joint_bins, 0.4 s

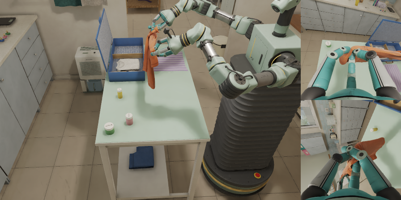R joints 103 42 -77 97 85 -72 -88, 684 -160 1250, 81 31 -49, -58 33 -75, 20, tips 0 10 140, 1 -19 140, 24 7 134. L joints 97 30 -68 98 79 -94 -143, 682 95 1249, 85 -18 -50, 19 -77 61, 0, tips 0 9 147, 8 -4 148, -6 0 148. Torso joints 377. Base. Camera 745 1131 1855, -3 -75 -66, -100 4 -1

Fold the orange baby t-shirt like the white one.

128 128 128 129 128 127 129 39 128 128 128 128 128 128 128 128 128 128 128 128 129 128 127 129 31 128 128 128 128 128 128 128 128 128 128 154 113 128
